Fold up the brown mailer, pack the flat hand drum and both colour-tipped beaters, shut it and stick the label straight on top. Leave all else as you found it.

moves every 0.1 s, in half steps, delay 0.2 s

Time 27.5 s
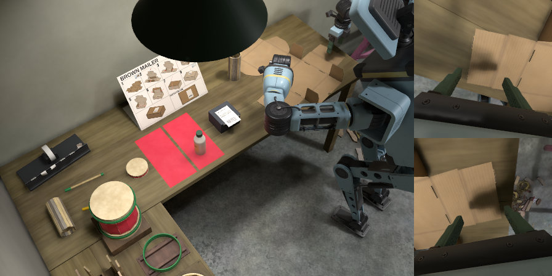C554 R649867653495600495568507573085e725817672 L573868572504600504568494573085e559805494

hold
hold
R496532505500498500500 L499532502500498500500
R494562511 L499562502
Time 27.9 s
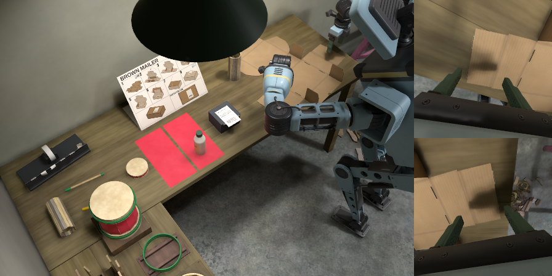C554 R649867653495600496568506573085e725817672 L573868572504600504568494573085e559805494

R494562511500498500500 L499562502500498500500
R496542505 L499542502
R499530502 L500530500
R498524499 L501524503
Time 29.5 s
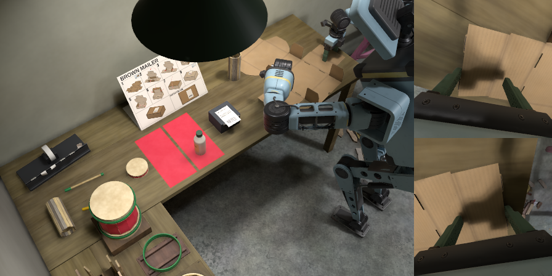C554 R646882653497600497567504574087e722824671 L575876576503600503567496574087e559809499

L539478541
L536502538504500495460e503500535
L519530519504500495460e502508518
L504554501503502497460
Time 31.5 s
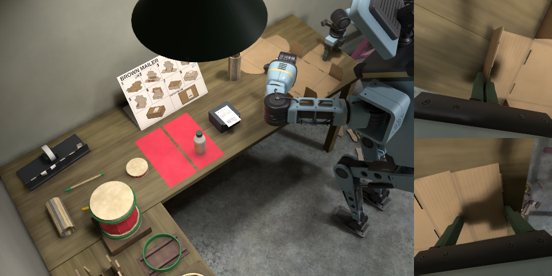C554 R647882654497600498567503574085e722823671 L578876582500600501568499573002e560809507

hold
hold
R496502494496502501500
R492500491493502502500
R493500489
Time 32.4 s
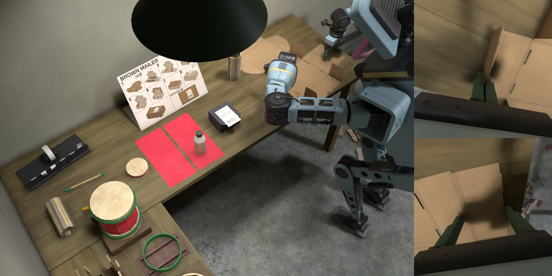C554 R647881653497600496568505573087e722824671 L578876582500600500569500573002e560808508

R470438464
R457444452
R454460448497498503460
R474492470497498501460
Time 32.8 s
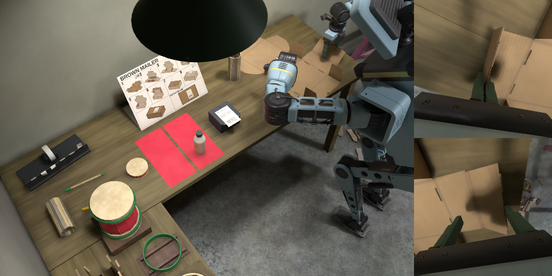C554 R643869650497600497569504572087e718820671 L578876581499600500569501573002e560808508

R501522498498498499460
R516536516501500498460e518508502
R518544517501500498460e520508503
R509526511500500500465
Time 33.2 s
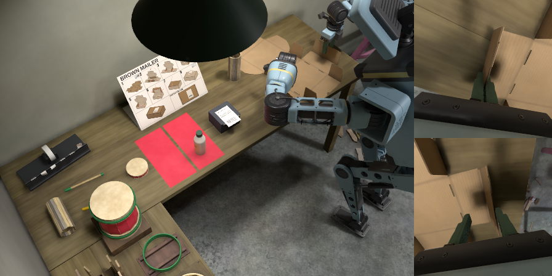C554 R640865646499600499569501573043e712818670 L578876581500600500569500573002e560808508

hold
hold
hold
R495506496510500491500 L501514503490500509500
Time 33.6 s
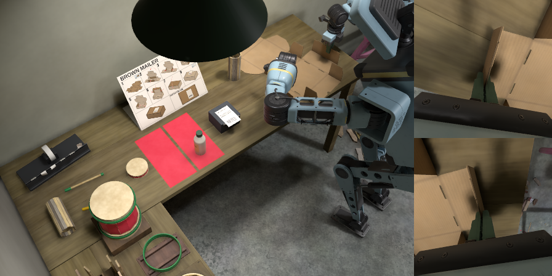C554 R642870648500600500568500573002e714819671 L578876582500600501568499573002e560808508

R492510493519500481500 L502516505479500518500
R490514492522500478500 L502518505476500521500
R492512493521500482500e446482486 L502512505479500518500
R495482490510500491500e470462496 L509482505491500508500
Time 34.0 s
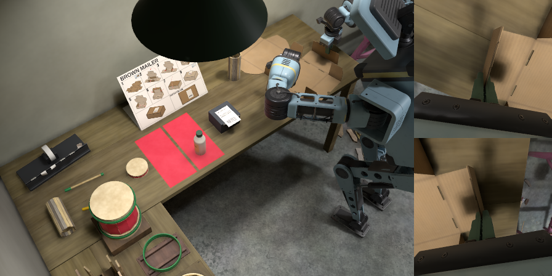C554 R641870647509599509568487572002e708818669 L579876582491599491568513572002e561807514

R497448484497500503500e494448504 L517448506503500497500
R497426465490500509500e504440508 L538426507510500491500
R495428446488500511500e501454504 L557428511510500489500
R488442430487500513500 L569444520513500487500
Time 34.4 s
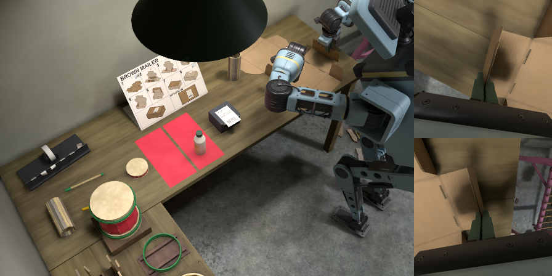C554 R640864645515598515567479571002e701811668 L581869583486598486567520571002e562804520

R479456425485500514500 L574458530513500487500
R471476435487498513500 L562476534510500489500
R468492451490498511512 L545492535510500491512e508498526
R479502474 L524502523e504498512
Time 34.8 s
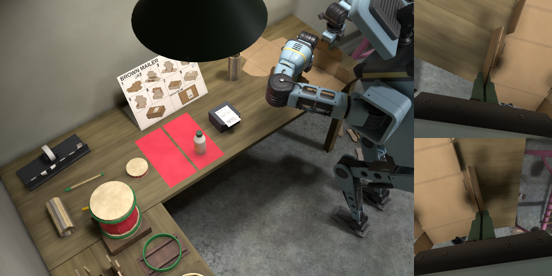C554 R637851631508599508568489572002e698803668 L595857587492599492568511572002e563799522

R492502491496500505500
hold
R500498500497500501540 L500496500503500499540
R501488504497500503540 L497476497504500495540
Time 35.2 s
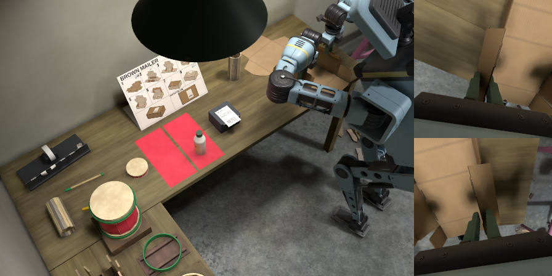C554 R634851627505600504568494573014e694803666 L599857591495600495569507573014e564799526

R506478508494500504540 L494454494506500494540
R510472508494500506527 L492444491506500494528
R510470508494500506528 L492446491506500494531
R514466515494498506500 L487452487506502494500
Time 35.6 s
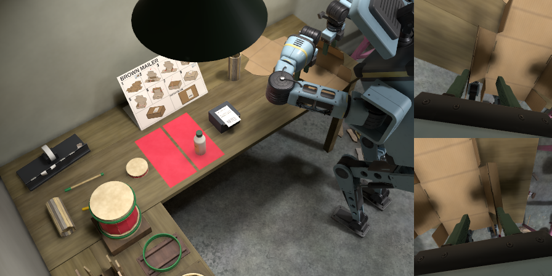C554 R635848628502600501569497573064e697803667 L598850590498600499569502573064e563797523

R518462517493492508500 L482460483506506494500
R516476501496482505500 L486478493506516496500
R512496485502472501500 L493496508505526498500
R506508477506464500500 L499508516502532501500e501500509
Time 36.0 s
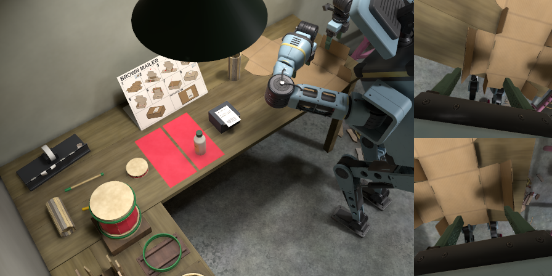C554 R638840631496600497565505576085e704801670 L595840587503600504571495570088e561794516

R505510474506462500500e485496495 L500510519501536503500
R505510472506464500500 L502510520503538503500
R505510472506464500500 L502510520504536501500
R505512472506462500500 L502512520504536501500
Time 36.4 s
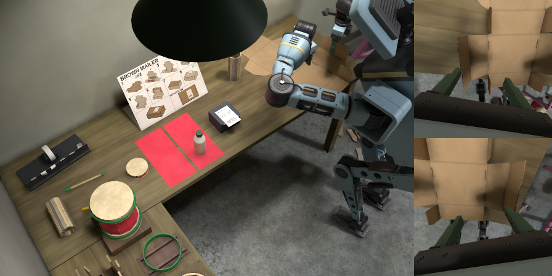C554 R640841625497600500543501590085e702801669 L595842591504600505587494550088e562794517

R505512472506462500500 L501510522504536501500
R505510472508462501500 L502510520504536501500
R505510472508464501500 L500512519501536503500
R505510474506464500500 L500512519501536503500
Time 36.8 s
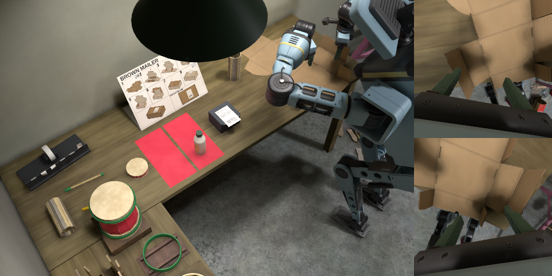C554 R641844619496600504515496599085e699801668 L595844595505600507597494524088e562797521

R505510474506462500500 L502510520504536501500
R503510472506462500500 L502510520504536501500
R503510472506462500500e482496492 L502512520503536503500e506500515
R503510472506464500500 L500510519503536503500
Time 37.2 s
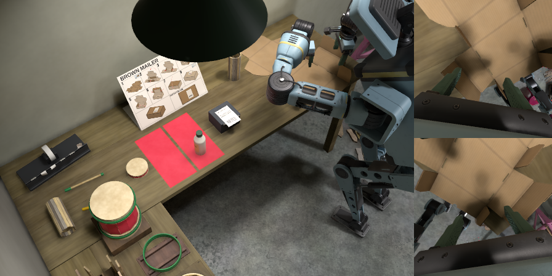C554 R642846613493599508487491599085e695802666 L595846599506600507600495496088e563799524

R505510472506464500500 L500510519504536501500
R503510472506462500500 L502512520502536501500
R503510472506462500500 L502510520503536503500
R505510472506462500500 L502508520503536503500
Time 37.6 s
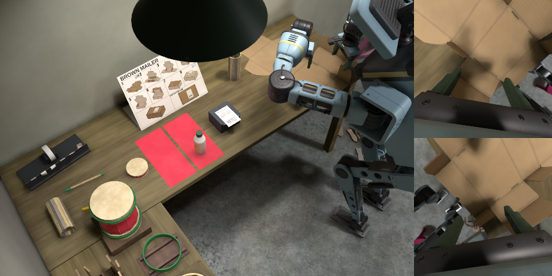C554 R643848607491599511460486590085e690802664 L596849604506600507595496468088e564800527

R505512472506464502500 L502510520504536501500
R505522474506468502500 L500512519504536501500
R503536480506474500500 L501518522502534501500
R500564487504484499500 L506540532502524501500e513514530
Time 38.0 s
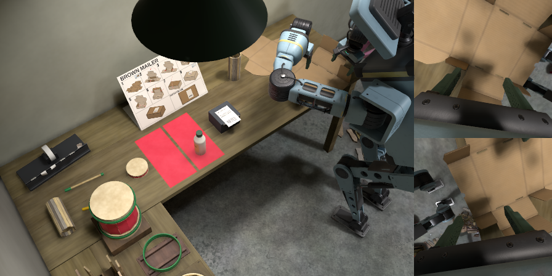C554 R643851601486598513436481575085e686802662 L596851608507599508582499443088e566802531

R499584496500492500500 L508558539502512501500
R500558500e504530499 L506540525
L501514509
L498500499
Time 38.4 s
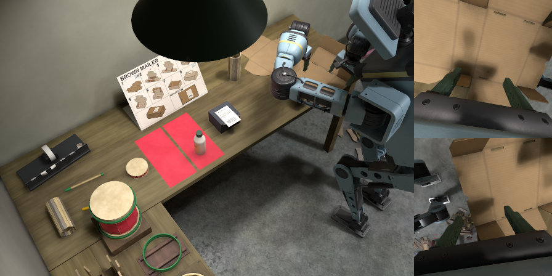C554 R644865598485598513428480567085e684810660 L597860615508599508573500431088e568806537

hold
R501506503 L501506503
R504530508 L506544508
R506554513500502500500 L511582512501500498500
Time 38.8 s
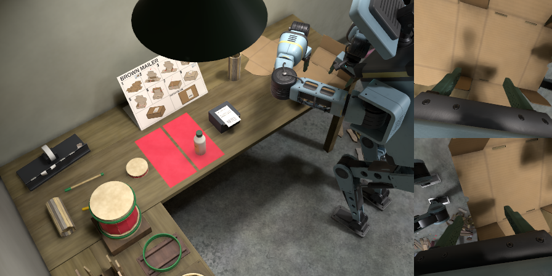C554 R644866598485598513428480567085e684811660 L597861615508599508573500432088e569807537

R504558514 L513588513
R502550511 L509572511503500499500
R499540508 L506552506e507522504
R496532505 L502536501
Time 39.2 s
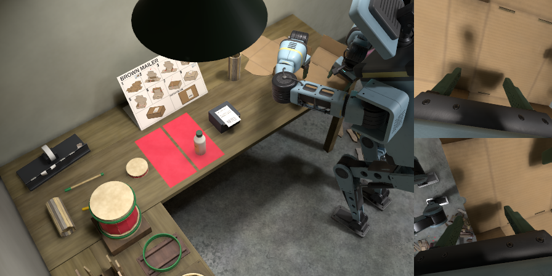C554 R645876601485598513429480568085e687816661 L599876618509599508573500431088e571814539

R491518508 L500518500
R487504513
R488490511
R491480508
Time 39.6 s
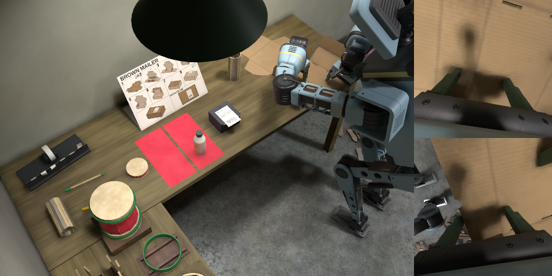C554 R643882602485598513429480568085e689820661 L600882618509599509573500431088e572818540

R490472509
R488466511
R483458513e498468506
R477454518e501462509
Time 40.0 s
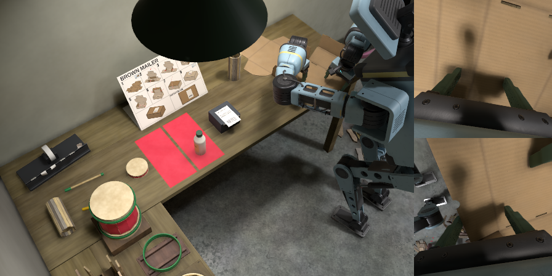C554 R642878604486598513429481567086e689818662 L599882618509599509573500432087e572818540

R470452526496502507500
R469454528490502509460
R482476517485500506460
R494496504483500500460
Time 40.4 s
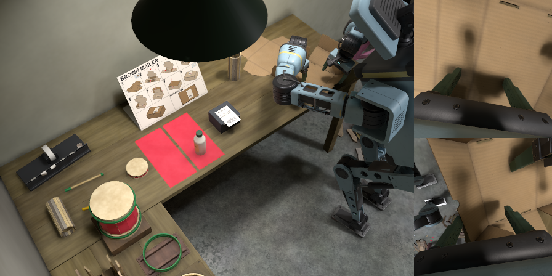C554 R638869608484598511429481568086e690812664 L599882618509599509573500431087e572818540

R500508500480500495460
R501512498480498495463
R501512498480498495500
R501512498483500494500
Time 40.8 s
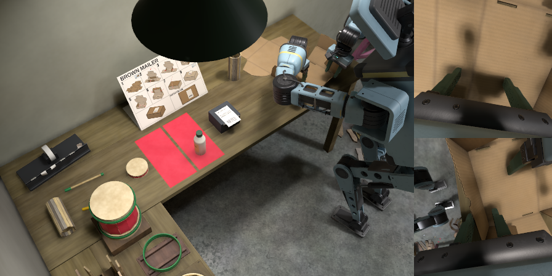C554 R637867608485599497428491569030e696812666 L599882618509599509573500431087e572818540

R501522498489500496500
R500530500
R499522502
hold
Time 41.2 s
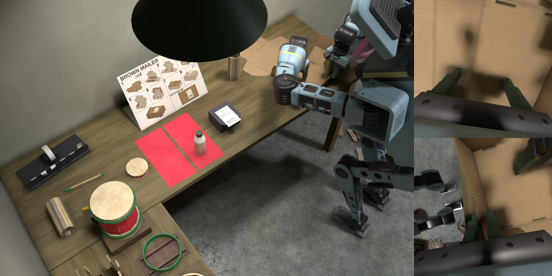C554 R638871608488598486427501569015e700816667 L599882618509599509573500431087e572818540

hold
R497502503500500500485
hold
hold
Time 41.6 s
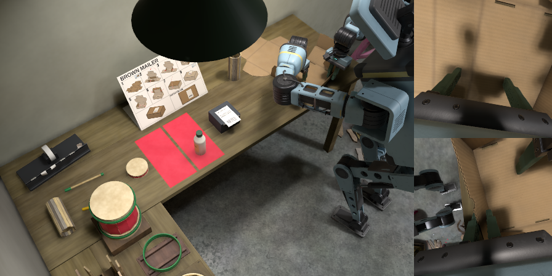C554 R638873608488598486427501568014e700818667 L599882618509599509573500432087e572818540

R504504499
hold
R504504499499502497500
hold
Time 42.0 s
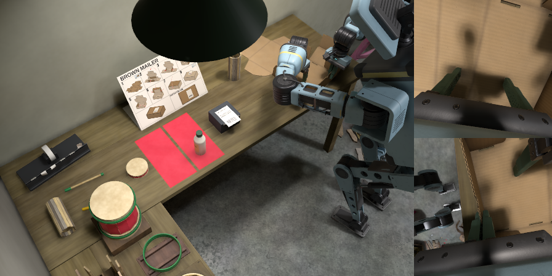C554 R637872608487598487427499568002e700817667 L600882618509599509573500431088e572818540

hold
L499482497
R502504501 L494460500499500502500
R489504513 L469456521501500511500
R478506522 L441472541502500520500
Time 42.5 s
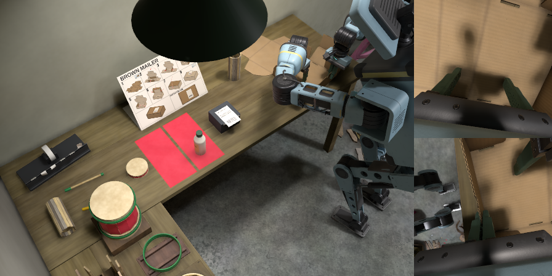C554 R637872608487598487427499568002e700817667 L599879618509599509573500431088e572817540

R481512519 L428482549500500523500e519472536
R491518508 L431484546500498523500e520474534
R500520500 L459488528e513486524
L486498510501500504500
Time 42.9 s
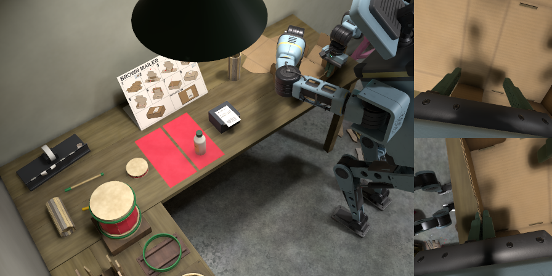C554 R634873611487598487427500569002e700817667 L587873627494599510572511431088e574812545

hold
L497502501
L494502498
L476506479
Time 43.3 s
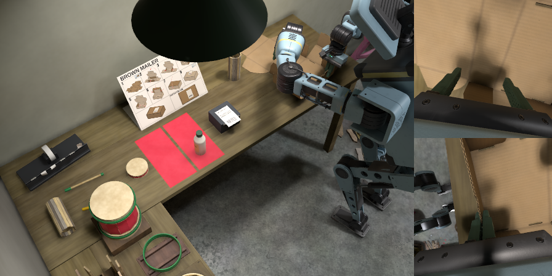C554 R634873611487598487427499569002e700817667 L584872629490599510572514432088e576810548

L459510459
L467510455
L487506464
L505488472496502494500
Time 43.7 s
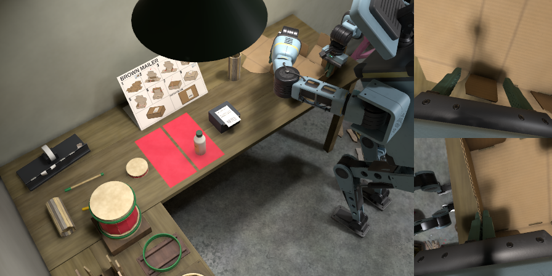C554 R634873611487598487427500569002e700817667 L578873623490599510572514432088e572810543

L516468478489502490500
L525458477486500487500e498474499
L531460472486500487500e497476497
L537466466489500488500e493482489
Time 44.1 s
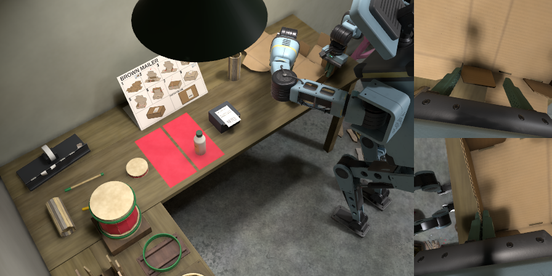C554 R634873611487598487427500569002e700817667 L580869617495600506572507431088e569809538

R499520502 L543476462492500491500
L546486459492500493500
L546498459492502493500
L544510458494500494500
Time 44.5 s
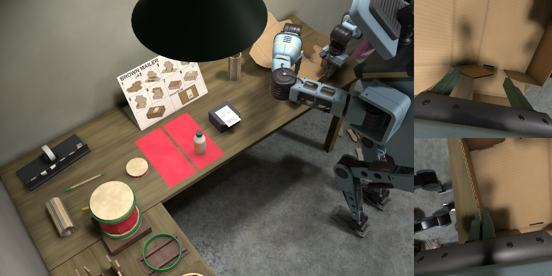C554 R634873611488598486426500567002e700817667 L587862609502600499572498431088e568805535

L541520459
L534524467502500501500
L522524478506500506500
L510518489504500506500
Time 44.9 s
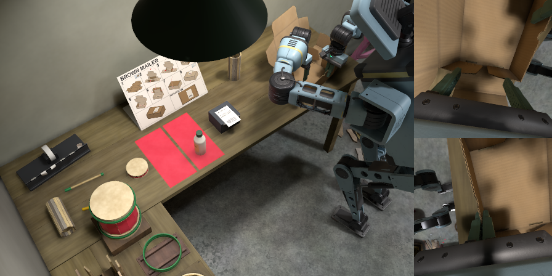C554 R634873611487598486426500567002e700817667 L596862601503600498572496431088e566806531

hold
hold
hold
L504510493499496497500e499496497
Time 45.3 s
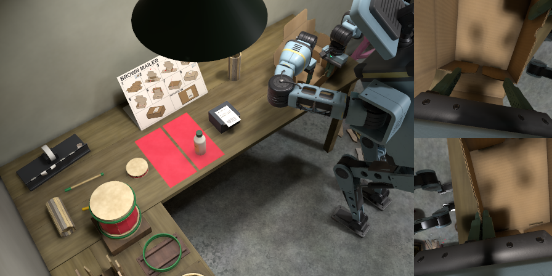C554 R634873611487598486426500567002e700817667 L598864598499600502572501431088e565807528

L508514488499494497500e498500493
L506512489
R499520504501504498534 L506512494496498499500
R499514504
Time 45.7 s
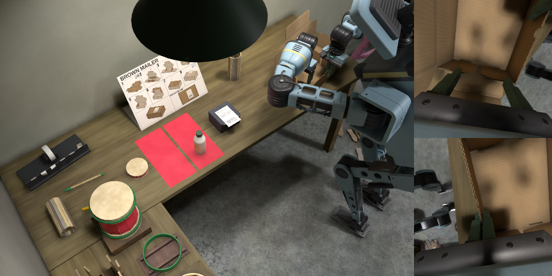C554 R634873611487598486426500567002e700817667 L599864597500600502574501433087e564806528

R498492499498504499500
R500448500e498468506
R501418503499504502500e501450509
R503428510499512504500
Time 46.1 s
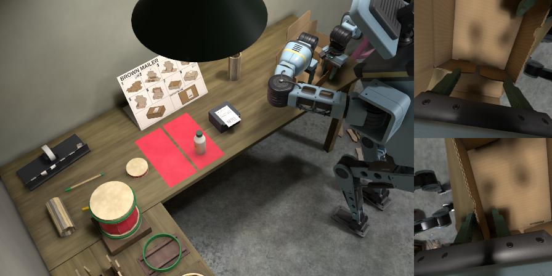C554 R634872611488598486427501569036e700818667 L600864597500600500574500433088e565806528

R506454521496522505500
R509470529494530506500
R509476530494534511500
R509480530494534511500
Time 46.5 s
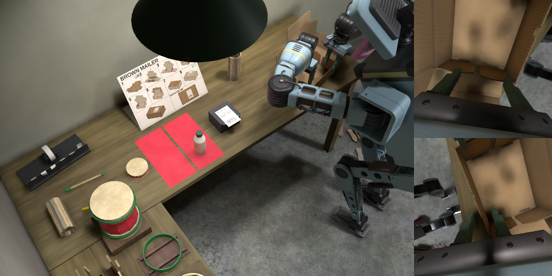C554 R635858614483598486436499577036e703810669 L600864597500600500574500433088e565806528

R509480530493534508500
R509480530495534509500
R509480530494534511500
R510480531494534511500
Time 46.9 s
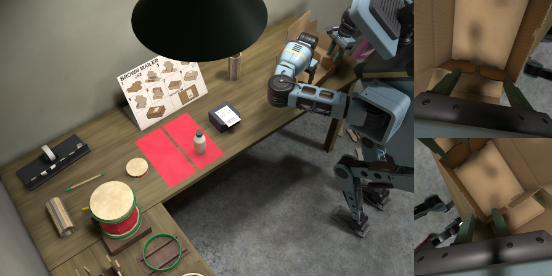C554 R637853621472595488459499591036e713809672 L600864597500600500574500433088e565806528

R510480533495534509500
R507482534495534509500
R509486535495534509500e541490504
R509488537495534509500
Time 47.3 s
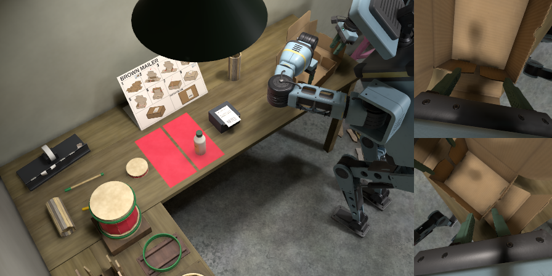C554 R640849628462592493484501599036e722808673 L600864597500600500574500433088e565806528

R507490541494534511500
R508496543494534511500
R510498544495534509500
R507502547495534509500
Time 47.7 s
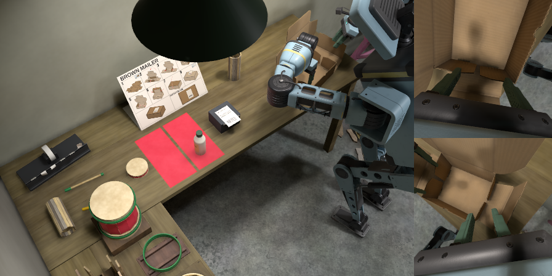C554 R642846636455589500510505599036e731807674 L600864597501600500574500433088e565806528

R507506549495534509500
R508506549494534511500
R508506549494534511500
R508508549495534509500
